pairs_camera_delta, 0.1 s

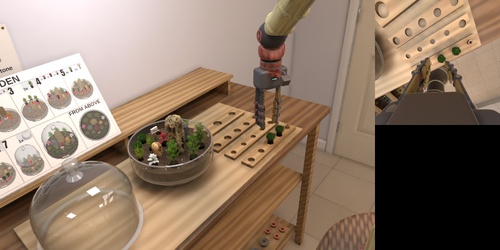R 266 -20 1016, 8 86 50, 94 -24 25, 42. Camera 644, -9 -86 -51

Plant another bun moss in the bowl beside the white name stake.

position x=+13 y=+13 z=+11 rotation rx=+0.7 ry=+3.6 rz=+1.7
